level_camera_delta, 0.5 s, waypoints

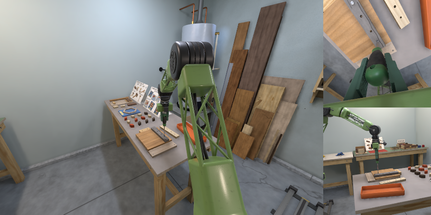R 22 469 872, 0 100 -1, 97 0 26, 33. Base. Camera 670, 0 38 92, 100 0 0

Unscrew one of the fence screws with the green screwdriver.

R500501500500408500491 B500500500
